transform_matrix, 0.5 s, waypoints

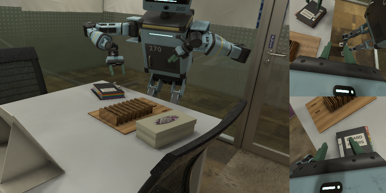R 434 -175 137, 45 53 -72, 76 -65 -1, 69. L 349 155 261, -23 -67 -71, -94 33 -1, 39. Base. Camera 1857 594 576, -87 -35 -34, -40 92 7
right matrix: 0.470 0.759 0.450 0.434 0.539 -0.651 0.534 -0.175 0.698 -0.009 -0.716 0.137; gripper: 0.069
left matrix: -0.237 -0.944 -0.228 0.349 -0.668 0.329 -0.667 0.155 0.705 -0.006 -0.709 0.261; gripper: 0.039
base: 0.000 0.000 0.000

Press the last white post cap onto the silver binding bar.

right matrix: 0.471 0.765 0.440 0.405 0.536 -0.644 0.545 -0.208 0.701 -0.021 -0.713 0.204; gripper: 0.080
left matrix: -0.238 -0.944 -0.228 0.349 -0.669 0.329 -0.666 0.155 0.704 -0.006 -0.710 0.262
